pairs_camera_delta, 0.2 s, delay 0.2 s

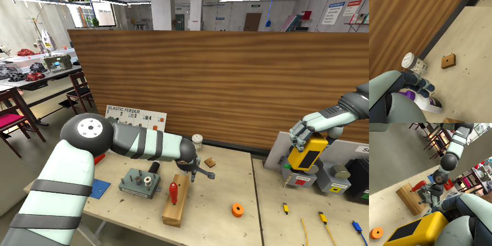R 319 63 382, 0 82 57, -99 -7 11, 35, tips 13 10 105, 19 57 105, 4 58 105, -9 58 102. L 44 212 638, -1 83 55, -27 53 -80, 64, tips 13 -1 105, 20 -78 105, 5 -78 105, -8 -34 55. Base. Camera 673, 0 -83 -57

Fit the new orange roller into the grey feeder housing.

R: position x=+0 y=-1 z=-1 rotation rx=+0.1 ry=+0.0 rz=+0.0 grip=-15 thumb thumb_x=+3 thumb_y=+46 thumb_z=-17 index index_x=-3 index_y=-25 index_z=-11 middle middle_x=+0 middle_y=-15 middle_z=-7 ring ring_x=+0 ring_y=-6 ring_z=-1 | L: position x=+90 y=+41 z=-26 rotation rx=+0.1 ry=+0.1 rz=-0.1 grip=+1 thumb thumb_x=+0 thumb_y=+0 thumb_z=+0 index index_x=+0 index_y=+0 index_z=+0 middle middle_x=+0 middle_y=+0 middle_z=+0 ring ring_x=+0 ring_y=+0 ring_z=+0 | base forward=+0 left=+0 turn_left=+0.0
